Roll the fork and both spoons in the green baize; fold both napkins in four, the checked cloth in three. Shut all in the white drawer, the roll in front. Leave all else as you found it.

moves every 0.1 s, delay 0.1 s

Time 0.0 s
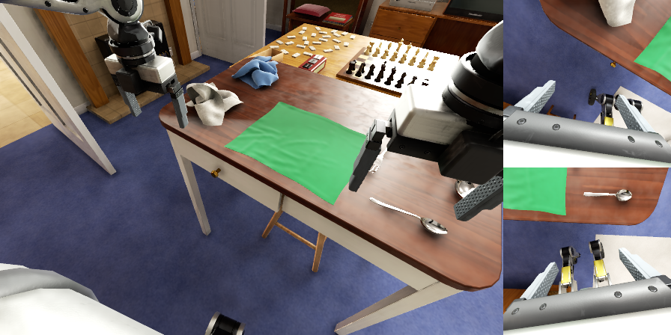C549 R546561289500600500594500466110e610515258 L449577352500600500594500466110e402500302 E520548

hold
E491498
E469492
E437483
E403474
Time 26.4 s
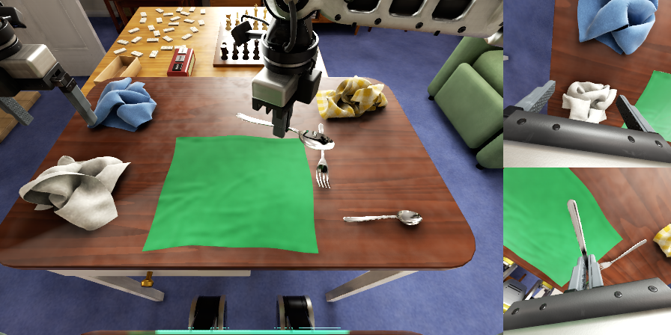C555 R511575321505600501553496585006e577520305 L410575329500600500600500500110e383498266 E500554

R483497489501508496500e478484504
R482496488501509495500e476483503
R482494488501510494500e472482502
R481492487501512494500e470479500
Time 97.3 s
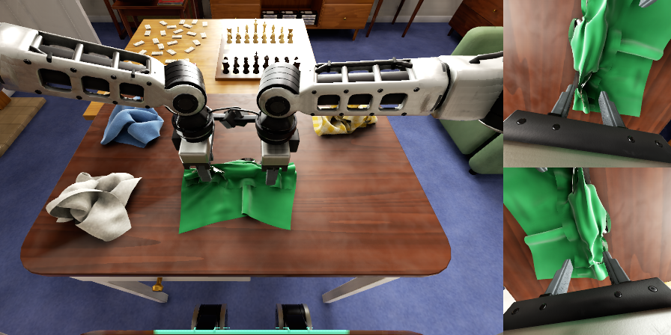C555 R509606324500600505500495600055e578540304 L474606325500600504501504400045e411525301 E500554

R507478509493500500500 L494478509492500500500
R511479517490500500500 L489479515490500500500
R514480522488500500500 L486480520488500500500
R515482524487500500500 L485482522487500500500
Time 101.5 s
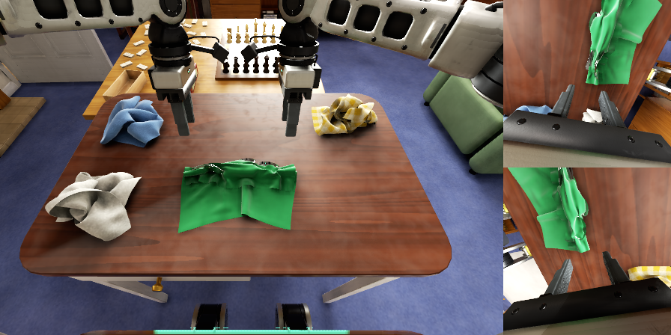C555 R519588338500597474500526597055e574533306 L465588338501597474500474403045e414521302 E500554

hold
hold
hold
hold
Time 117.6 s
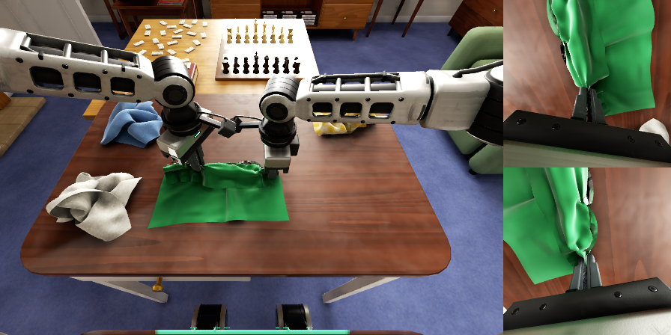C555 R511616327500600500500500600003e577544303 L468609327500600500453500411004e408526299 E500554

hold
hold
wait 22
L499500500
L498500500
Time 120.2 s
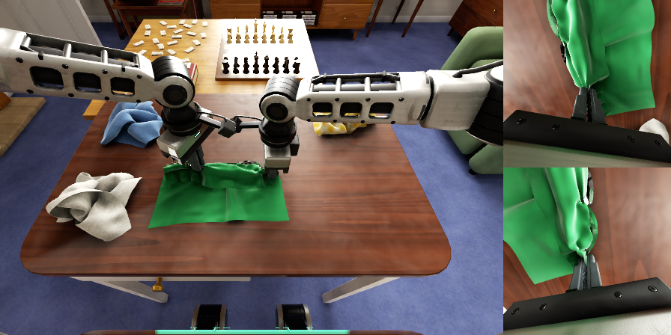C555 R511616327500600500500500600003e577544303 L468609327500600500453500411004e408526299 E500554

L496499500
L495499500
L494499500
L494499500
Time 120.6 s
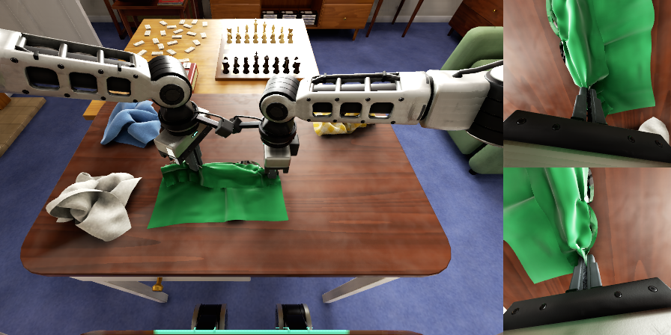C555 R511616327500600500500500600003e577544303 L467609327500600500453500411004e406526298 E500554

L493499500
L493500500
L493500500
L493500500
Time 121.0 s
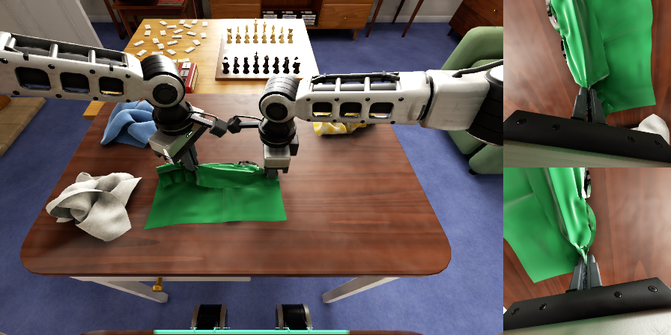C555 R511615327500600500499500600003e577544303 L465608327501600500453500412004e405526297 E500554

L494499500
hold
L497500500
hold
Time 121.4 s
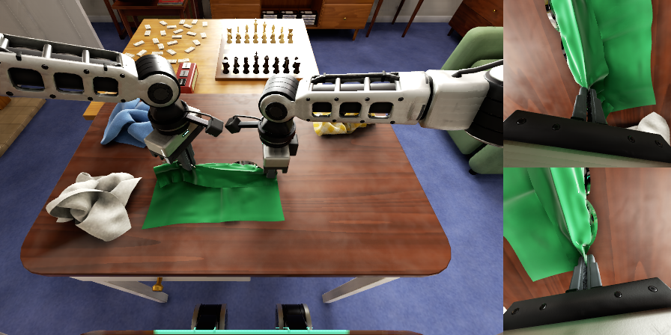C555 R510615326499600500499500600003e577544303 L463608328501600500454501411004e403526296 E500554

hold
L496500500
hold
L495500500
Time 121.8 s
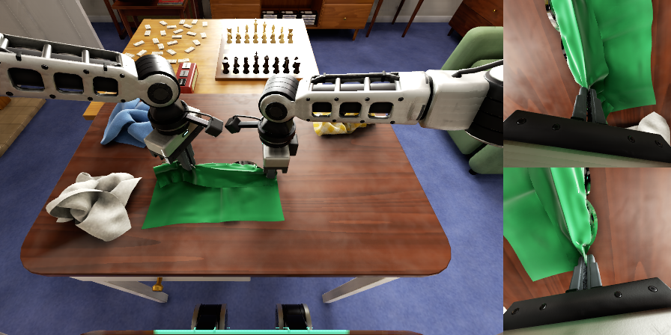C555 R510615326499600500499500600003e577544303 L463608328501600500454501411004e403526296 E500554

L494500499
L493499499
L492499500
L491499500
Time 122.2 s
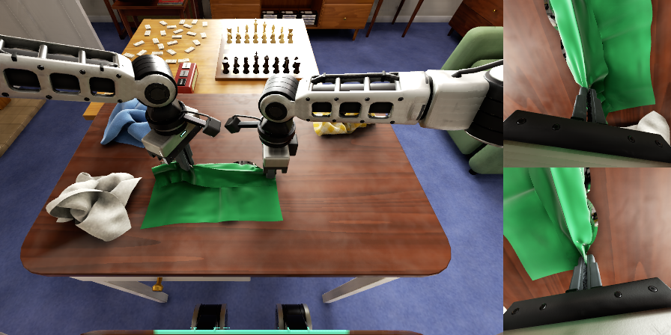C555 R510615326499600500499500600003e577544303 L462608327501600500454501411004e402526296 E500554

L491500500
L492500500
R505502501 L492500500
L493500500
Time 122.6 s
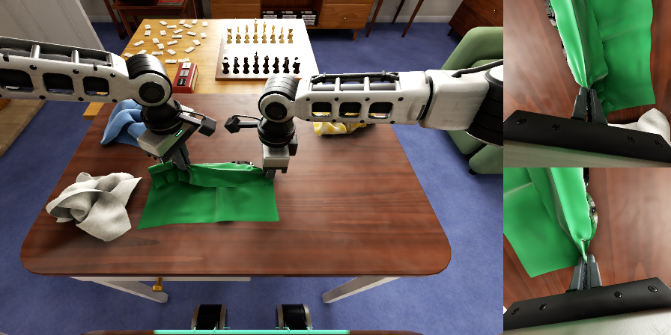C555 R510615326499600500499500600003e577545303 L460608327501600500454501411004e401526295 E500554

L494500500
hold
hold
hold
hold
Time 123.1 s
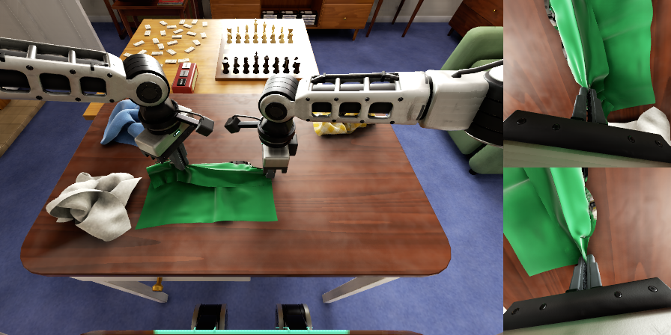C555 R510615326499600500499500600003e577545303 L459608327501600500454501411004e400526294 E500554

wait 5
L498501500
L500502500
L501503500e503498502
L502504500e506498504
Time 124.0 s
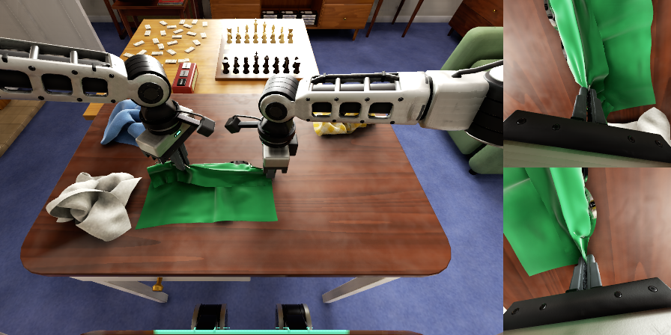C554 R510615327499600500499500600003e577545303 L460608327501600500454500411004e401526295 E500554

L504504500
L504505500
L504507500
L503506500
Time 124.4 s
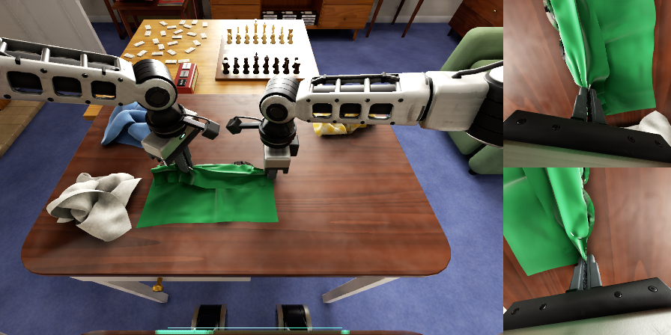C554 R511616327500600500500500600003e577545303 L461611327500600500454500411004e403527296 E500554

L502505500
L501505500
hold
hold
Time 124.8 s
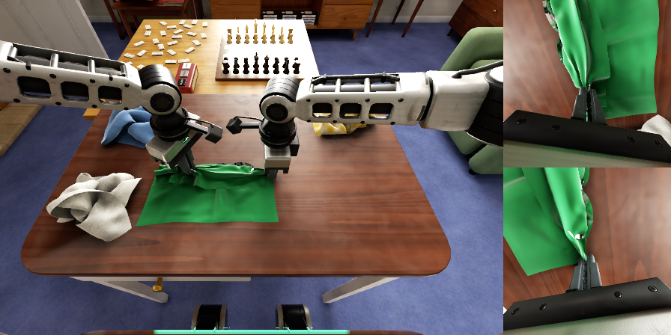C554 R511616327500600500500500600003e577545303 L462612327500600500454500411004e404528297 E500554

L500502500
hold
hold
hold
